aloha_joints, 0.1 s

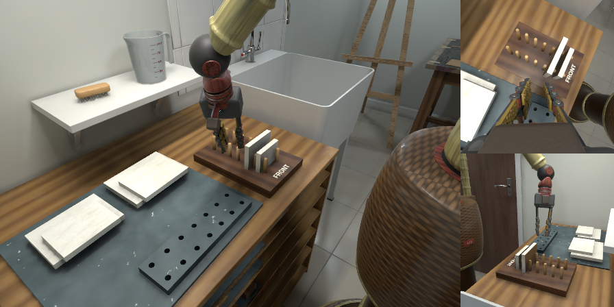R joints -29 4 66 71 -32 45 105, 540 168 893, 15 -34 -93, -79 -61 9, 30. Torso joints 262. Base. Camera 42 613 1310, 62 -55 -56, -67 -75 -1
[-0.511, 0.075, 1.154, 1.244, -0.558, 0.778, 1.829, 0.23, 0.262, 0.000, 0.000, 0.000]

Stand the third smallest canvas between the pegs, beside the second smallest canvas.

[-0.653, 0.133, 1.168, 1.196, -0.762, 0.852, 1.860, 0.23, 0.262, 0.000, 0.000, 0.000]
